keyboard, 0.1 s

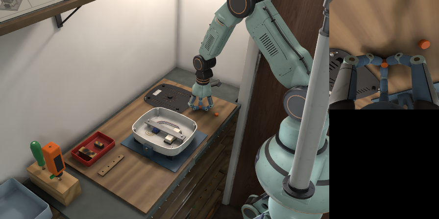R 165 876 1139, 0 100 1, -9 1 -100, 12, tips 0 -13 131, 13 7 132, -12 7 132. Base. Camera 892, 0 61 79, 100 0 0

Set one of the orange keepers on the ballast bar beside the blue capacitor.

> r15 x12
